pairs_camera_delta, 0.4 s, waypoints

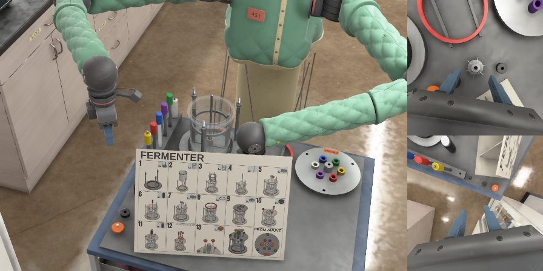R -259 -1 1479, -2 73 68, 29 66 -70, 39. L 167 133 1682, 16 61 78, 65 52 -55, 64. Base. Camera 1304, 2 -73 -68

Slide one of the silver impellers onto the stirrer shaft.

R: position x=+0 y=+0 z=+0 | L: position x=+1 y=+16 z=+14 rotation rx=+0.0 ry=+0.4 rz=+0.3 | base forward=+0 left=+0 turn_left=+0.0
